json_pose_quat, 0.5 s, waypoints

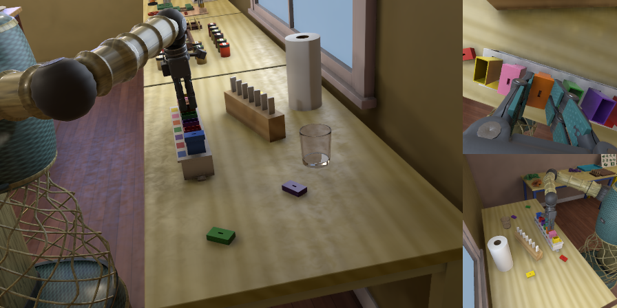R 639 -48 124, 4 13 -99, 16 -98 -12, 30. Camera 802 -1383 604, -3 89 -45, 99 -2 -11
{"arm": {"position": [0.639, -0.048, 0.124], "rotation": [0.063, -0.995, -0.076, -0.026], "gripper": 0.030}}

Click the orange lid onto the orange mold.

{"arm": {"position": [0.640, -0.047, 0.117], "rotation": [-0.001, -0.997, -0.077, 0.001], "gripper": 0.021}}
